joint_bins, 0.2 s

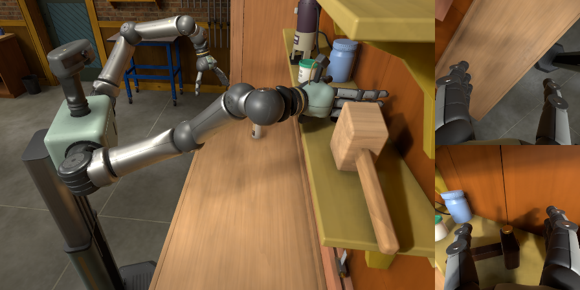R joints 101 -2 46 67 33 -84 13, 774 -440 1727, 97 22 -6, 22 -98 0, 126, tips 0 -75 145, 23 74 147, 0 74 147, -23 74 146. L joints 149 35 -129 86 -76 47 152, 577 243 1462, 18 -21 -96, -95 -27 -12, 126, tips 0 76 145, 23 -74 147, 0 -74 147, -23 -74 147. Torso joints 927. Camera 352 -962 2009, 16 80 -58, 98 -21 -2

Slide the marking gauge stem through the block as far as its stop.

124 132 117 136 134 112 131 255 128 128 128 128 128 128 128 128 128 128 128 128 128 128 128 128 128 128 128 255 128 128 128 128 128 128 128 128 128 128 128 128 128
